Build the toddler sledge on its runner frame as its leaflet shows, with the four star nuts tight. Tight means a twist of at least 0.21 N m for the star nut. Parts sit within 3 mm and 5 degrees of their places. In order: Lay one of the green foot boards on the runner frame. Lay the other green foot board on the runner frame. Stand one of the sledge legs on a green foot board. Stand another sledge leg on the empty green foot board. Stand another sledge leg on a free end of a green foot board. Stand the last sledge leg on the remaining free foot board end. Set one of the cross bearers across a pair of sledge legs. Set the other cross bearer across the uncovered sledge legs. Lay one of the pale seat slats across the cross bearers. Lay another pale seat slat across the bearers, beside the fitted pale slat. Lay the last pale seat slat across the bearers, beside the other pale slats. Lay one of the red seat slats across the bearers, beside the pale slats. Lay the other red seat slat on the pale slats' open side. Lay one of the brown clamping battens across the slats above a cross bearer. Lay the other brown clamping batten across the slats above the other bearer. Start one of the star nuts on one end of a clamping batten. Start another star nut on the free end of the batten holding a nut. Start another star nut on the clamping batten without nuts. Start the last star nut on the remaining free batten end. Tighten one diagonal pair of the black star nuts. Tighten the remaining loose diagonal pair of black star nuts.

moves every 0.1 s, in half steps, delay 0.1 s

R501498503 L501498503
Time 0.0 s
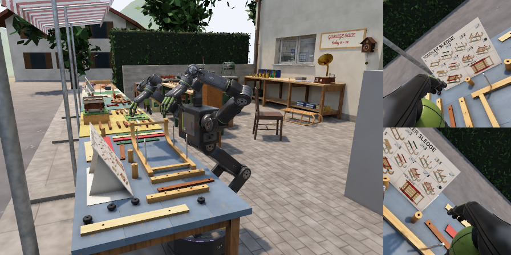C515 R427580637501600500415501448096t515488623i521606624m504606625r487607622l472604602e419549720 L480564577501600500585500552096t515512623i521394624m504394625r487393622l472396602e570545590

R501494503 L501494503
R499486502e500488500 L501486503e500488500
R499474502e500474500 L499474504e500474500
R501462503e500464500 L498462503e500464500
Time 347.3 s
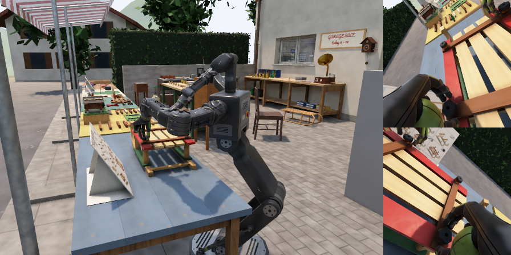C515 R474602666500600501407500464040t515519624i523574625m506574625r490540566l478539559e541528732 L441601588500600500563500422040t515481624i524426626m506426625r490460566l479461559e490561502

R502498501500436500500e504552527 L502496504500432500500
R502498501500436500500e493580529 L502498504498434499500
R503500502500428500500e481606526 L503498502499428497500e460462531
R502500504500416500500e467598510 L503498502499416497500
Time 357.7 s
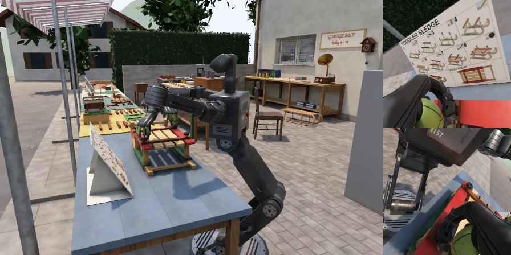C515 R473603667501600500546500411024t515528624i524568625m506566625r490540564l479539557e519558726 L440602588501600500567500575026t516474624i524433625m506433625r490460565l478461559e465538534

R504498501499596502500r500500497 L504496501501598503500t503466486i497518494m499519492r500500497
R503498502499604502500t505536485l500500498 L503496502502606501500i497517494r500500497l501499498
R502498501499604502500m500483492r500500497l500500498e566466538 L502498501502606501500t502466486i497518494r500500497l500500498
R502498501499594502500e554446523 L503498499502596501500r500500497l500500498
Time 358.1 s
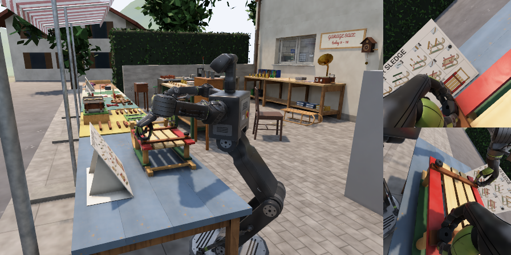C515 R473603667500600501477501403024t515527624i523567625m505565625r490540561l479540555e532557736 L440602588501600500599499512024t517473624i523434625m505434625r490460561l479460556e474546517

R502498501497584501500r500501497l500501498 L503498499501586503500
R502498501497578501500e524446499 L502498501501580503500r500499497l500499498
R503498499499574502500 L502498501502578501500
R503498499499572502500t504536484m500483493r499501498l500501499e502446482 L502498501502576501500
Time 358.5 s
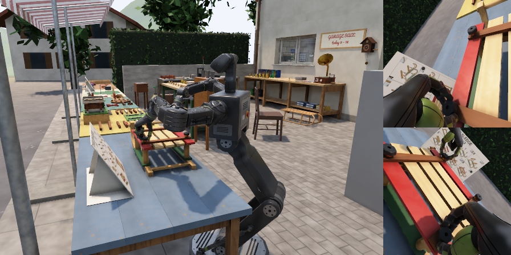C515 R473603667500600500425500434024t515527624i523567625m505565625r490541558l479541552e541545739 L440602588500600499587500450024t517473624i523434625m505435625r490460558l479460553e486558504

R503498499499576502500 L502498501502576501500t501466485m501517493r499499499l500499498
R502498501500580500500 L502498501502580501500
R500498500500584500500e458470463 L502498501501584503500
R500498500500588500500 L502498501501590503500r500498499
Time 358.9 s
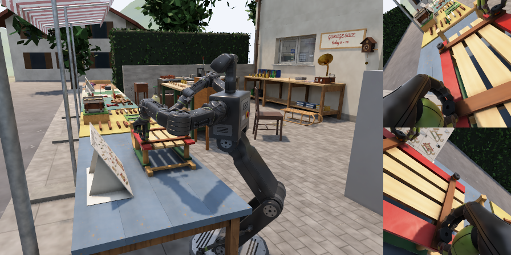C515 R473603667500600500401500484024t514528624i523567625m505566625r490542556l478541551e539536735 L440602588501600500545500411024t517473624i524434625m507434625r490459557l478458551e490561502

R500498500500592500500e438468438 L502498501501594503500
R500498500500596500500 L502498501501598503500
R499498502500602500500e431476419 L502498501500604500500
R499498502500606500500 L501498503500608500500
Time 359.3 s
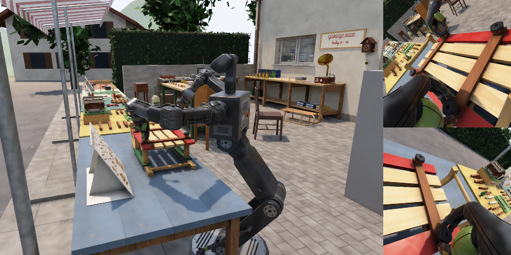C515 R473603667500600499414500550024t513527624i523567625m505566625r490542556l478541551e527530723 L440602588500600500477500403024t517473624i524434625m507434625r490457556l478458551e482557507

R501498503500606500500 L501498503499608502500
R502498501500606500500e447504427 L501498503501608503500t500466486e437476578
R502498501501608498500 L501498503499610502500
R502498501501608498500e466498435 L501498503499610502500e452476581
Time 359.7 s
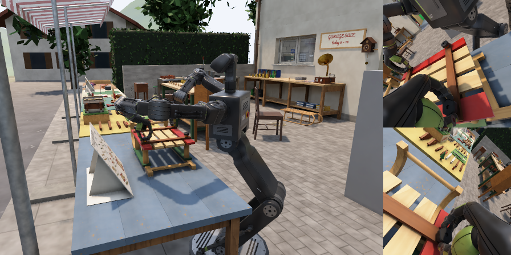C515 R473603667499600500474500597024t513527624i523566625m505565625r490542556l478541551e515528707 L440602588500600501414500449024t517473624i524434625m507434625r490457556l478458551e468551522

R502498501498606499500e480480432 L501498503499608502500
R502498501500578500500t508536485m500482492r500501499l500500499e490482450 L501496503499580502500
R502498501500538500500 L502496504497538501500
hold
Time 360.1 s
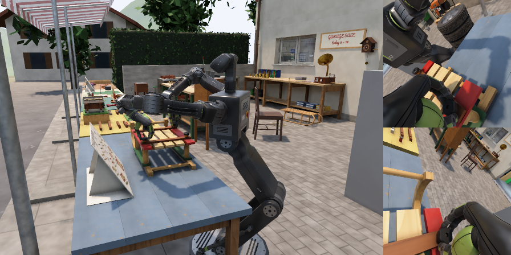C515 R473603667499600501537499593024t513527624i523566625m505566625r490542556l478542551e510526695 L440602588501600501401501511024t517473624i524434625m507434625r490457556l478458551e460547536

hold
R502498501498498499500t505527491i499487496m500487495 L502496501t499476492i498513496m499513495
R503496499t501508498i500496499m500496499 L503494499499498502500t499493498i499504499m500504499
R503496499498498499500t500499500i500501500m500501500 Lt500501500i500499500m500499500
